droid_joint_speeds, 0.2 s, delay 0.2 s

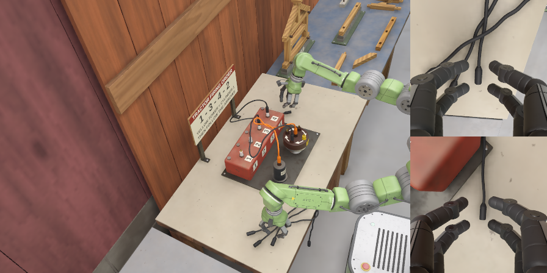R joints 15 17 62 22 45 -105 75, 663 -295 84, 27 14 -95, 55 -83 4, 26, tips 19 -21 147, 18 21 147, -18 21 146, -18 -21 147. L joints 23 4 56 50 54 -140 28, 520 382 55, 0 0 -100, -100 6 0, 26, tips 19 21 147, 18 -21 147, -18 -21 147, -18 21 147. Torso joints 684. Base. Camera 271 1082 1423, 38 -57 -73, -90 -39 -16

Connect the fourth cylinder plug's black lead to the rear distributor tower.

[-0.20, 0.67, -0.70, -0.31, -0.53, 0.06, 0.24, 0.79, 0.000, 0.000, 0.000, 0.000, 0.000, 0.000, 0.000, 0.000, 0.000, 0.000, 0.000, 0.000, 0.00, -0.01, 0.01, 0.00, 0.00, 0.00, 0.00, 0.79, 0.000, 0.000, 0.000, 0.000, 0.000, 0.000, 0.000, 0.000, 0.000, 0.000, 0.000, 0.000, 0.000, 0.000, 0.000, 0.00]
